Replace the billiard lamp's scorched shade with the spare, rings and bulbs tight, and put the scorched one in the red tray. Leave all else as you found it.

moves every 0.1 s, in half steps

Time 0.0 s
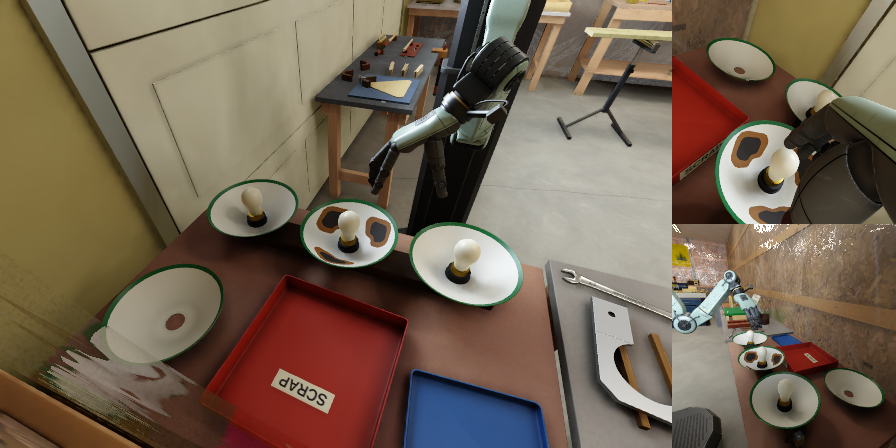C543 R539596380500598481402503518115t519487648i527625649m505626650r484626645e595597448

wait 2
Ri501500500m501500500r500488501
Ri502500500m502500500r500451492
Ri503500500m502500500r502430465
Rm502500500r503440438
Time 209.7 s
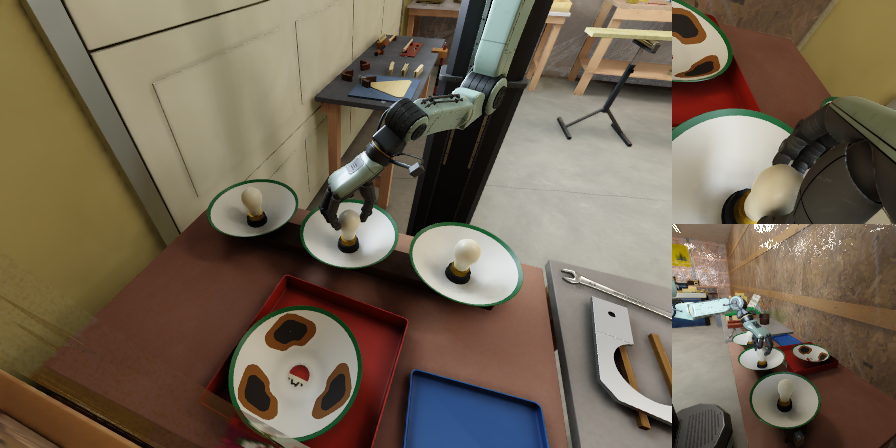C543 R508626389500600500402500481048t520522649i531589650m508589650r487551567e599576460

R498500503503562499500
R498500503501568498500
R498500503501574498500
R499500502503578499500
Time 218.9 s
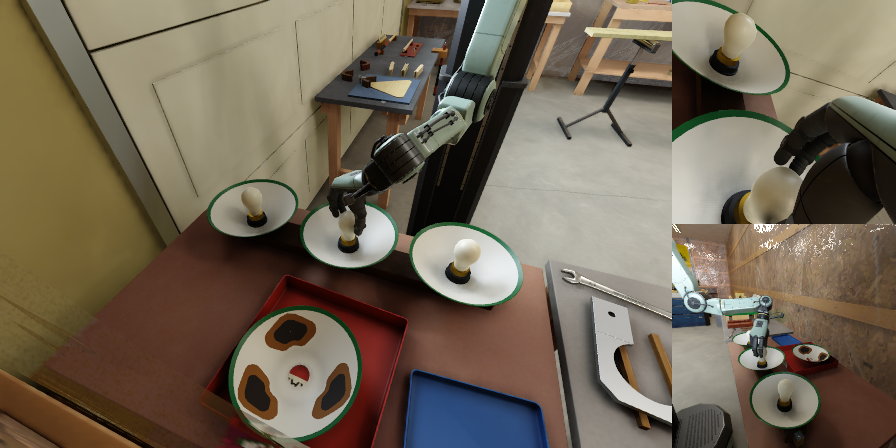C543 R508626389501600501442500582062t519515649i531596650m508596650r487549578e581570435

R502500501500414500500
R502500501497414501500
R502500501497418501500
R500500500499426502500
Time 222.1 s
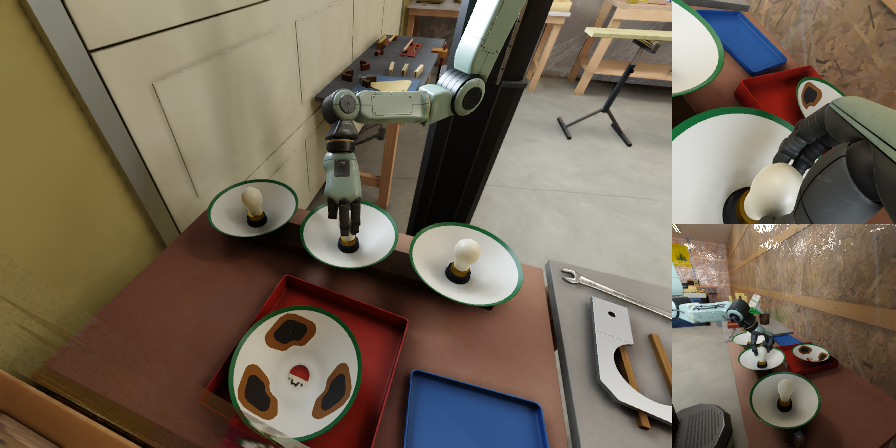C543 R508627389501600500491500400048t519523648i531590650m508590650r487548574e583574455

R502500501501570503500r500501497
R499498502499560502500m499488497r500501497
R499498502499552502500
R499498502501548503500t503520496r500501497
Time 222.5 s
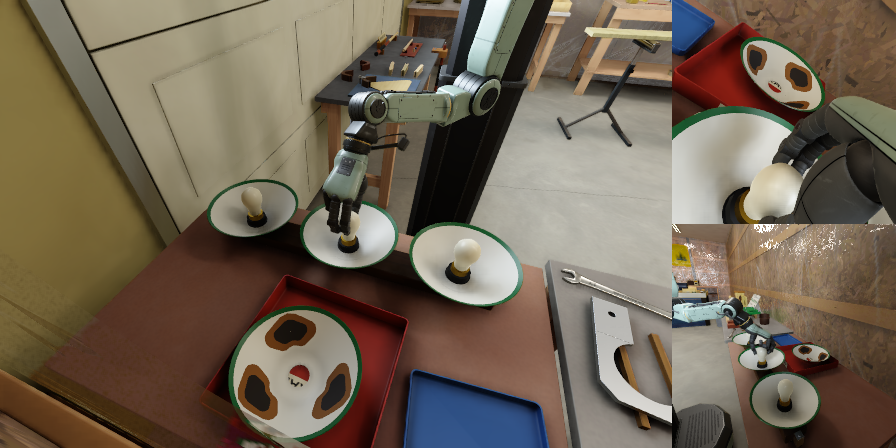C543 R508627389501600500447501415048t518523648i531590650m508590650r487549570e595576459

R499498502501548503500
R499498502500548500500
R499498502500548500500t505520496r500502499
R499498502501548503500
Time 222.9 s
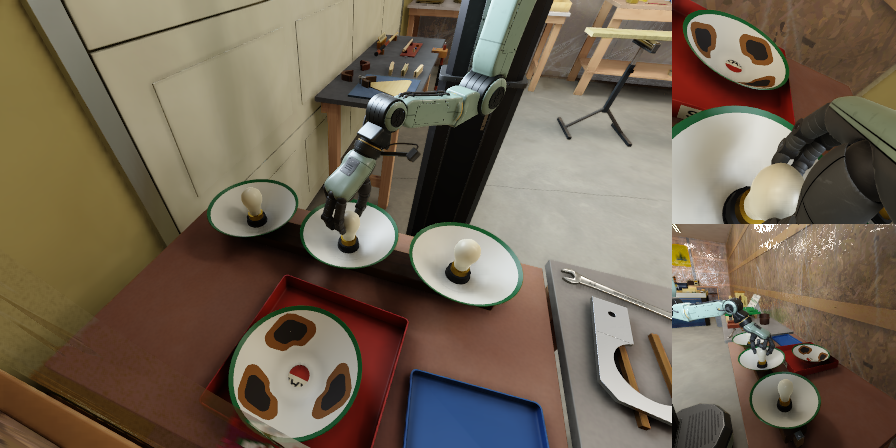C543 R508627390501600500421501439047t513523648i532590650m508589650r487551568e599576461

R499498502501546503500t512520497
R500496500499536502500
R502496497500524500500t515519497i497488498
R503498495500518500500
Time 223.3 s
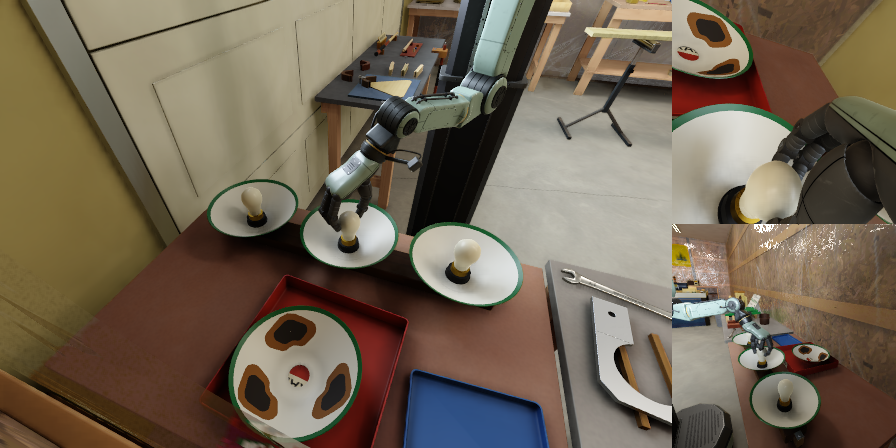C543 R508627391500600501408501461044t512524648i532590650m508586649r487552568e600576461

R503498495499518502500
R505496492499518502500t517519497m500494499
R505498492500520500500
R501500498500498500500t519519496i497487497m500494498
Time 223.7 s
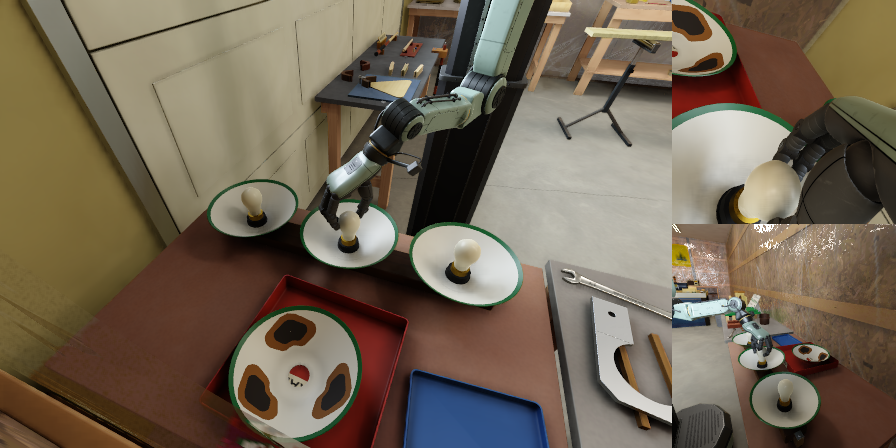C543 R508627391500600501404500473043t511525648i532590650m508585649r487552568e599576461

hold
hold
hold
hold
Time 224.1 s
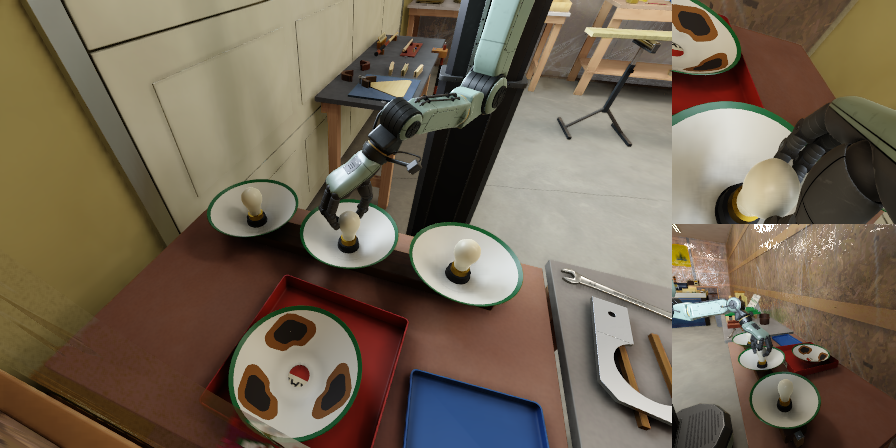C543 R508627392500600501406500467042t514525648i531590650m508584649r487552568e600576461

hold
R501500498500500500500
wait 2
Rt513518497i498485497m500498500
Rt511515498i498487498
R504498491t505506499i499495499m500499500
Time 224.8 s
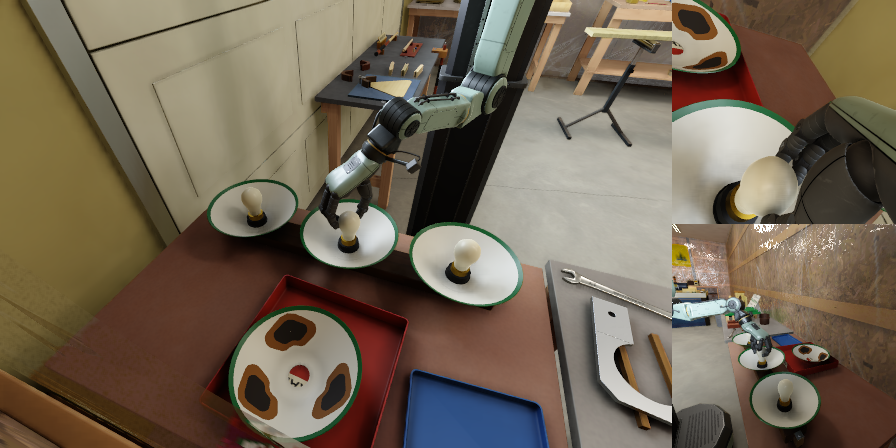C543 R507627392500600501406501467041t517526648i531591650m508582649r487552568e600576461

R503498488t500500499i500501500m500500499
Rt500499500m500501500
R504498491i500501500
Rt502500500i500501500m500501500
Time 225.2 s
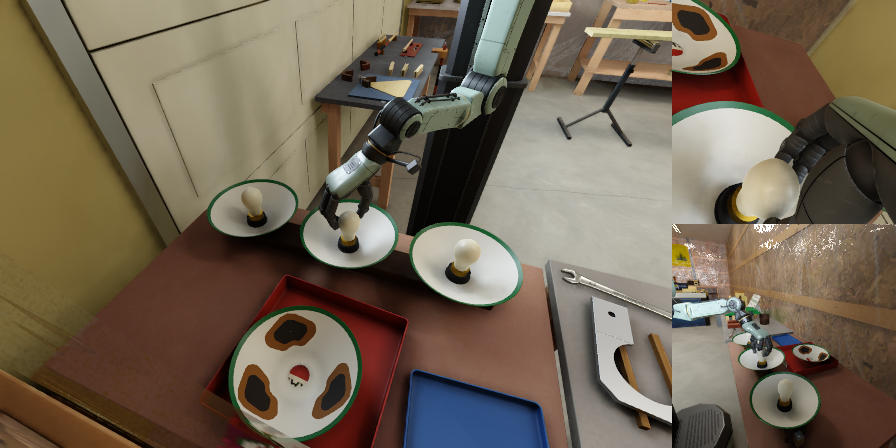C543 R508627391500600501405500468046t515523648i530592650m507584649r487552568e600576461

Rt503499500i500502500m500502500
Rt504495500i500506500m501508500r500499502
Rt505490501i500509500m501515500r500497507
R500496496t504487501i500510500m501519500r500497508
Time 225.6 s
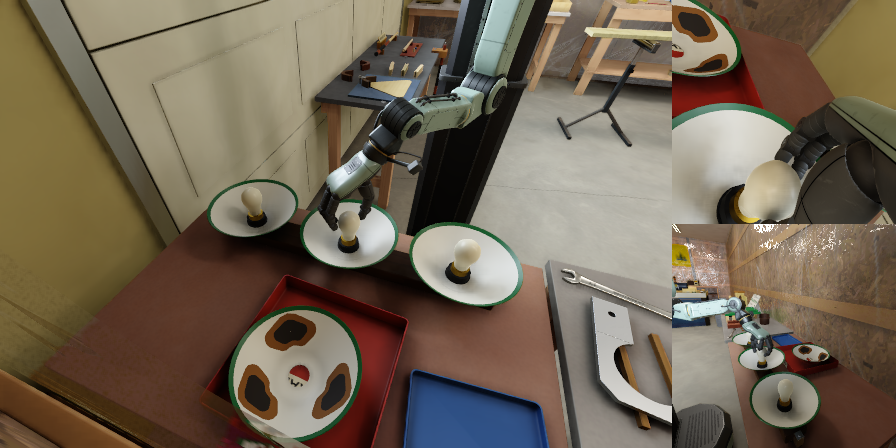C543 R508627391500600501405500468058t518518648i530598650m508592649r487551570e600576461

R502486497t501492501i500505500m500511501r500498508
R503472495497500501500t499500500i500498500m500500501r500499505
R505456489496500502500t499500500i501500500m500499501r500500503
R507440485494496506500t500499500i500501500r500500502
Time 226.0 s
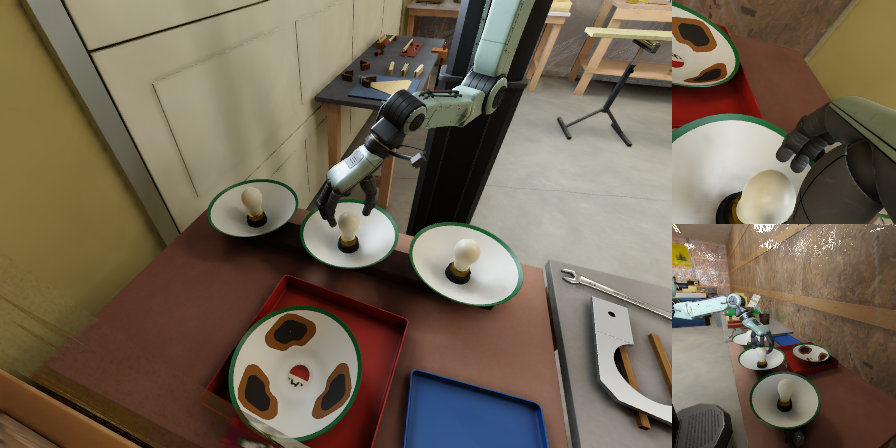C543 R508621389499600499405499468070t519512649i531601650m508601650r487548578e600576461

R506428487487486520500i500502500m500502500
R503424492479476536500
R495430497478468538500t500499500
R487440499483464534500
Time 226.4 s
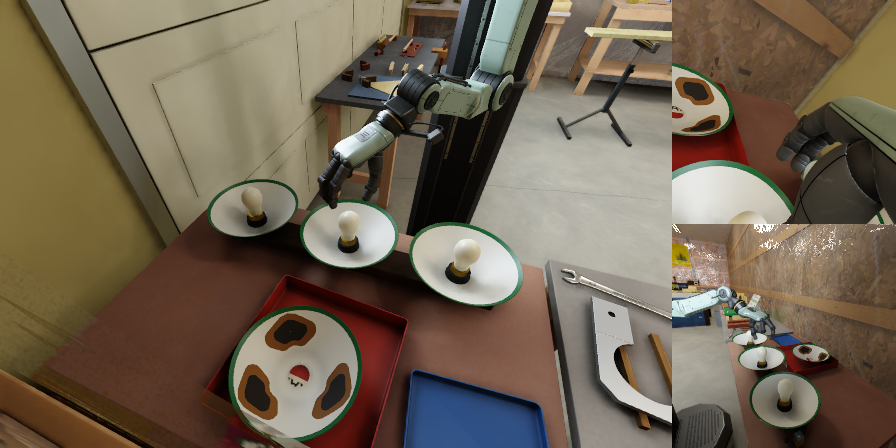C543 R508605386479597485415474454074t519510649i531603650m508603650r487548580e607576468

R484456499487472527500
R488474500493482519500
R494488501496490509500
R499498502
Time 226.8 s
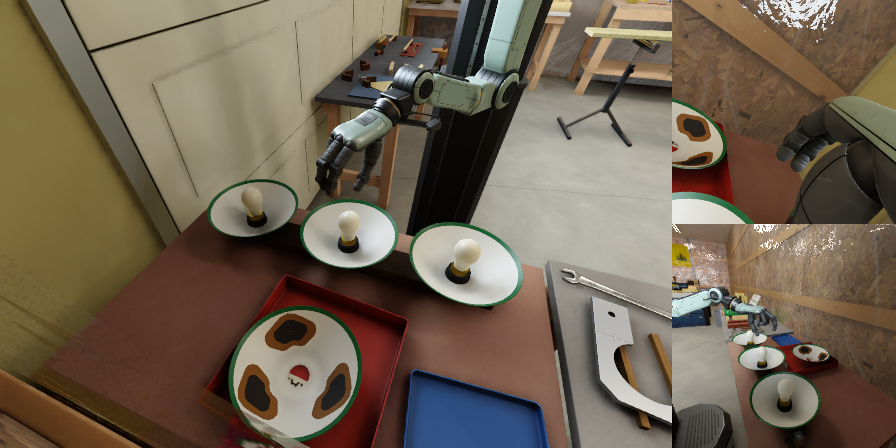C543 R505597386468591475428459444075t519509649i531603650m508603650r487548580e611576470

hold
hold
hold
hold
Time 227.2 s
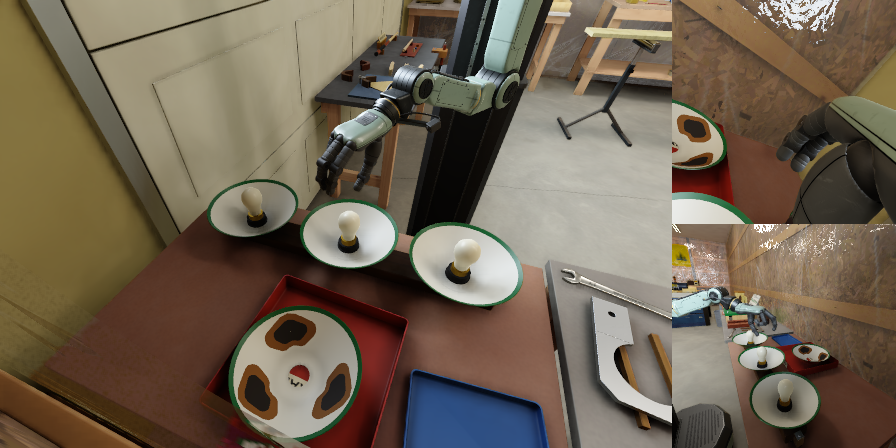C543 R505597386468591474428459444075t519509649i531603650m508603650r487548580e611576469

hold
hold
hold
hold
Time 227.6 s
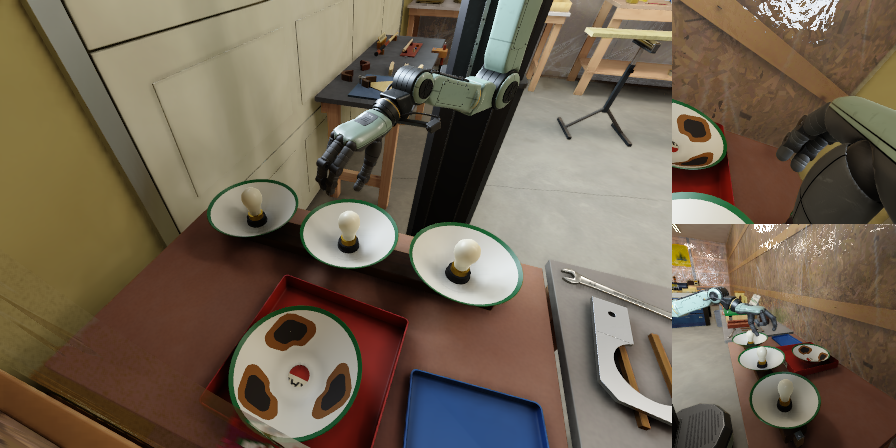C543 R505597386468591474428459444075t519509649i531603650m508603650r487548580e611576470

hold
hold
hold
hold
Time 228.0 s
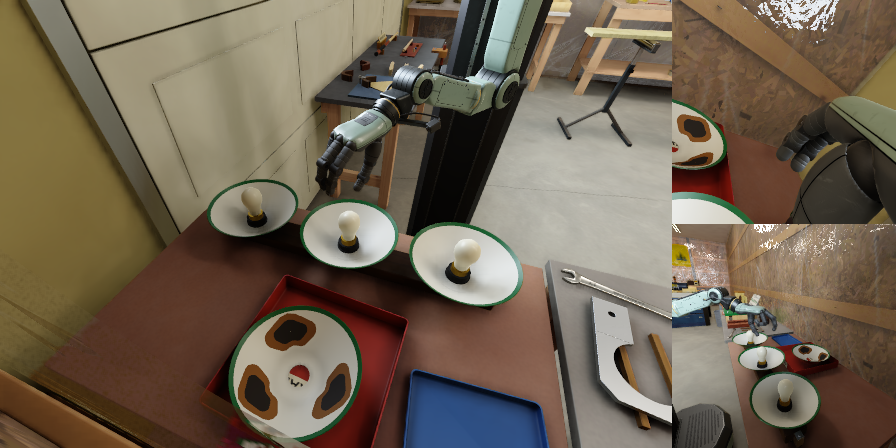C543 R505597386468591474428459444075t519509649i531603650m508603650r487548580e611576470

done
